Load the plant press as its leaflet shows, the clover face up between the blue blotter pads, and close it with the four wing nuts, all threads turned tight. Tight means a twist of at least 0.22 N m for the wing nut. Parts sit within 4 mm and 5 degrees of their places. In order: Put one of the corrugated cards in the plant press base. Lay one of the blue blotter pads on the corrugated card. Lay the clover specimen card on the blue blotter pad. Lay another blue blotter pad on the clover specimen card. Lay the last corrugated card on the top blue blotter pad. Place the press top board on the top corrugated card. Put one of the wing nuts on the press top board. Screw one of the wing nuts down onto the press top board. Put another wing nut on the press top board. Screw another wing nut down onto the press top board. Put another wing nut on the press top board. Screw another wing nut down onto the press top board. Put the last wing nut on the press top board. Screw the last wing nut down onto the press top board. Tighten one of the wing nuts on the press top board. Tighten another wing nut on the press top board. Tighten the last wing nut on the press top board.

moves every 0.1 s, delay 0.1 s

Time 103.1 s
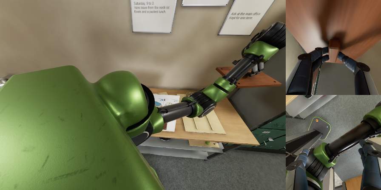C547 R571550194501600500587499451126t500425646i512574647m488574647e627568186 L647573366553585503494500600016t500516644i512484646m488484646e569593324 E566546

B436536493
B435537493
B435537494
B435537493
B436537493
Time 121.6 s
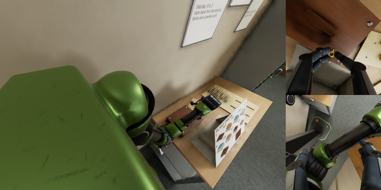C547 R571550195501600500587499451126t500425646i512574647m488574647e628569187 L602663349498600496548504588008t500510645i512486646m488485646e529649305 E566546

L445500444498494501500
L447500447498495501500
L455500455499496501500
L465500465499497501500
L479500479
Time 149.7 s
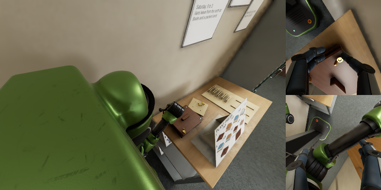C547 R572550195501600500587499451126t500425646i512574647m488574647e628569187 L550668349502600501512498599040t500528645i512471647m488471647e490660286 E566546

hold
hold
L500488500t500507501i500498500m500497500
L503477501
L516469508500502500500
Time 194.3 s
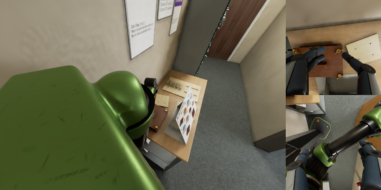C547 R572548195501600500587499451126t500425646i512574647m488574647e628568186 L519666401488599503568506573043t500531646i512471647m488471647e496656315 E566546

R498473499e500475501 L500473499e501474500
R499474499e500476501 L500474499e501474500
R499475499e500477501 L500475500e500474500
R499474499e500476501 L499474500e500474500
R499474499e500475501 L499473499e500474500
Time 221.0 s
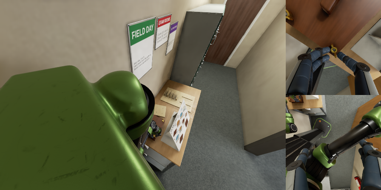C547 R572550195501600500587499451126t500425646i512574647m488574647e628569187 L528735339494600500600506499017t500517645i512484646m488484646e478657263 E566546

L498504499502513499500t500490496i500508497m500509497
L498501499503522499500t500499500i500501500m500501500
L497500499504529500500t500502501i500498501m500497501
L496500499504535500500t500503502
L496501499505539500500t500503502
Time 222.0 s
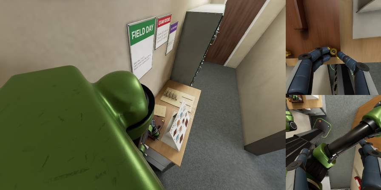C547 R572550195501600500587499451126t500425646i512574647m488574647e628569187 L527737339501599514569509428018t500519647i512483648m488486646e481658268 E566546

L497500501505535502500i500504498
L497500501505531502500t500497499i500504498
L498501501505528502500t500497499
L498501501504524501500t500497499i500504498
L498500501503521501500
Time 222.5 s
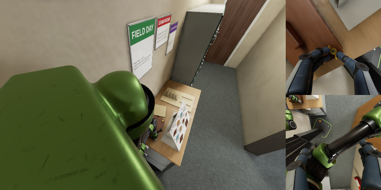C547 R572550195501600500587499451126t500425646i512574647m488574647e628569187 L526737340508598520525517405014t500516646i512484647m488486646e481659270 E566546

L498500502503519501500i500505498
L499500502503518501500
L499500501503518502500
L499500501503518502500i500505499
L499500501503518502500t500497500
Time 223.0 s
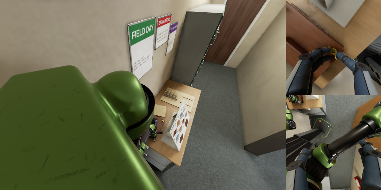C547 R572550195501600500587499451126t500425646i512574647m488574647e628569187 L526737340513597521497521402014t500516645i512484647m488486646e481659271 E566546

L499500501503518501500
L499500502502518501500i500506498
L499501502502518502500t500498500
L499501502502518502500
L499501501503517502500i500506498
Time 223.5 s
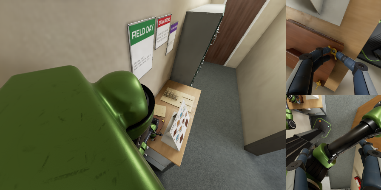C547 R572550195501600500587499451126t500425646i512574647m488574647e628569187 L526737341516597520471524407013t500515646i512485647m488486646e481659272 E566546

L499501501503517501500
L499501501502518501500t500499499
L499501501502518501500
L500500501502518502500i500507497
L500500501503518502500
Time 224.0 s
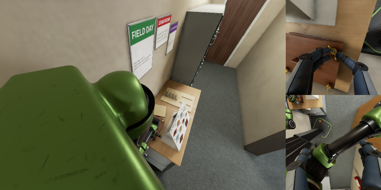C547 R572550195501600500587499451126t500425646i512574647m488574647e628569187 L526737341519596519448526419013t500515645i512485647m488486646e481659273 E566546

L500500501503518502500t500499500
L499500500502518501500
L499500500502517501500
L499500500502517502500t500499500
L499500500502518502500
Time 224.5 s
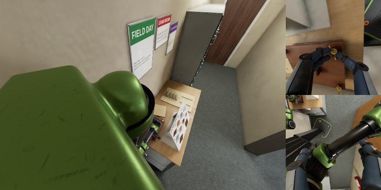C547 R572550195501600500587499451126t500425646i512574647m488574647e628569187 L526737341521596517428527436013t500515645i512486646m488486646e480659273 E566546

L499500500502518502500i500505499
L499500500503518501500
L500500500503518501500
L500500500503518502500
L500500500502517502500
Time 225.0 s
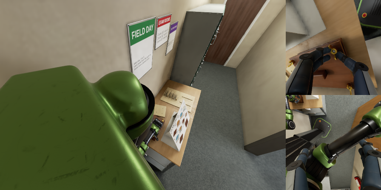C547 R572550195501600500587499451126t500425646i512574647m488574647e628569187 L526737342523596515414527457013t500515645i512486647m488486646e479659273 E566546

L500500500502517502500
L500500500502517502500i500505498
L500500500502518501500
L499500500502518501500
L499500500503518501500
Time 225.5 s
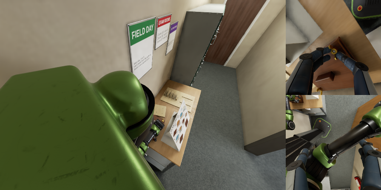C547 R572550195501600500587499451126t500425646i512574647m488574647e628569187 L527737342524597511405525481013t500515646i512486646m488486646e479659272 E566546

L499500500503518502500t500500499
L500500500503518502500
L500500500502518502500i500506498
L500500500502518502500
L499500500502518501500t500497499i500505499m500501500
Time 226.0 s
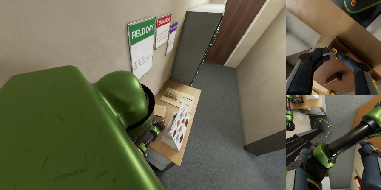C547 R572550195501600500587499451126t500425646i512574647m488574647e628569187 L527737342524597508403523507016t500518645i512484647m488486646e477659272 E566546

L500500499503518501500t500493498i500507498m500504499
L499500500500498500500t500488496i500512496m500508497
Lt500487495i500516494m500508497
hold
Lt500489496i500516494
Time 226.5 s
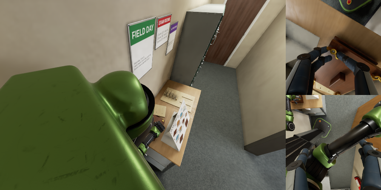C547 R572550195501600500587499451126t500425646i512574647m488574647e628569187 L527737342523597507404522514014t500517645i512479648m488492644e477659272 E566546

Li500517494
Lt500492498i500514496
L500498501500496499500t500497499i500505499
L501497500500489498500t500501500i500499500m500499500
L500495500500485497500t500502500i500498500m500497501
L500493500500485496500t500503500i500496500m500496501
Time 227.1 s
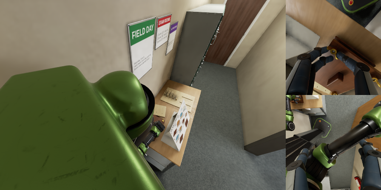C547 R572550195501600500587499451126t500425646i512574647m488574647e628569187 L527736342523597508403523508014t500518645i512480648m488494643e477659272 E566546

L499487500501490496500t500503499i500495500m500495500
L498482500503494496500i500497500m500496500
L497478500505496495500
L496478499506493494500m500494501
L494482501507486492500t500500501i500501499m500492502
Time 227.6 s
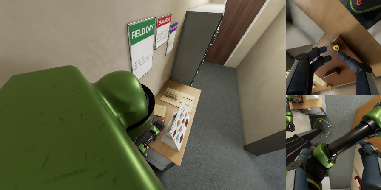C547 R572550195501600500587499451126t500425646i512574647m488574647e628569187 L527731342527595515404528495023t500522644i512476648m488489644e475658269 E566546

L492488502508478490500i500502499m500492502
L490493504508472488500t500500501i500502499m500494502
L489496504507469488500
L489498504506471489500t500501500
L492499503504480493500i500501500m500499500
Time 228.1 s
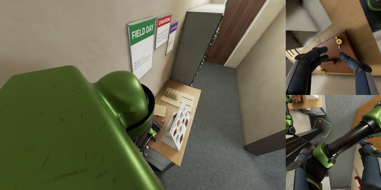C547 R572550195501600500587499451126t500425646i512574647m488574647e628569187 L525726344533588534415543470027t500522645i512477647m488480646e471656261 E566546

Lm500499500
hold
hold
hold
hold
hold
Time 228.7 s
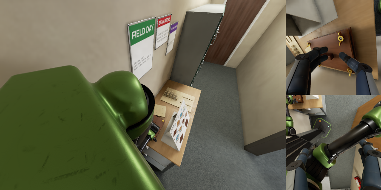C547 R572550195501600500587499451126t500425646i512574647m488574647e628569187 L523725345531585543424549458027t500523645i512478647m488479646e470655259 E566546

hold
L499500501
hold
hold
hold
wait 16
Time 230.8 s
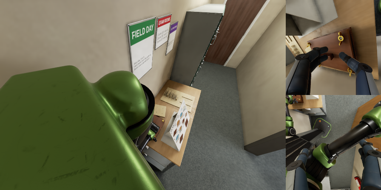C547 R572550195501600500587499451126t500425646i512574647m488574647e628569187 L523725345531585543424549458027t500523645i512478647m488479646e470655259 E566546

hold
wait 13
L498499502499494500500
L498499504498488499500
L496498506497480499500
L495498508497473498500
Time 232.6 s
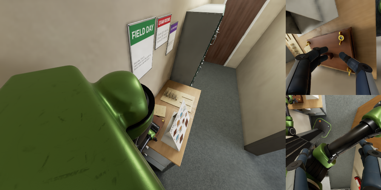C547 R572550195501600500587499451126t500425646i512574647m488574647e628569187 L523725346529585544426549453028t500523645i512478647m488479646e471655260 E566546

L493498509497468497500
L492499510498465497500
L491500510499464497500
L491500510499463497500
L491500509500463496500
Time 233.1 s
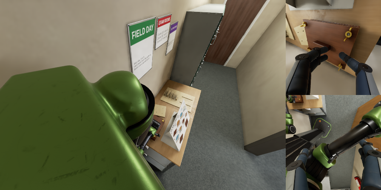C547 R572550195501600500587499451126t500425646i512574647m488574647e628569187 L520725349511586550456549425028t500523645i512478647m488479646e474657263 E566546

L491500509500464496500
L491500508500464496500
L491500508500463496500
L490501507500463496500
L490501508501463495500
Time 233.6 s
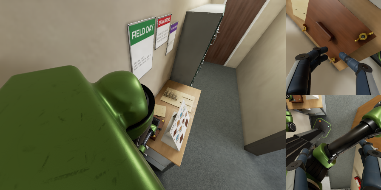C547 R572550195501600500587499451126t500425646i512574647m488574647e628569187 L516725353488586549503550414028t500523645i512478647m488479646e478658267 E566546

L489501507501463495500
L490501506501463494500
L490501506501463494500
L490501506501463493500
L490502505500463492500
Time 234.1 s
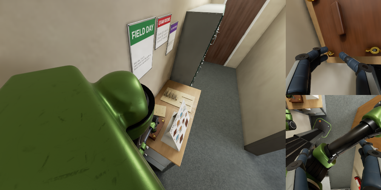C547 R572550195501600500587499451126t500425646i512574647m488574647e628569187 L512726356470587539551549429028t500523645i512478647m488479646e481659270 E566546

L490502505500463492500
L490502504500464491500
L489502504501464491500
L489502504501464491500
L489502504501464490500
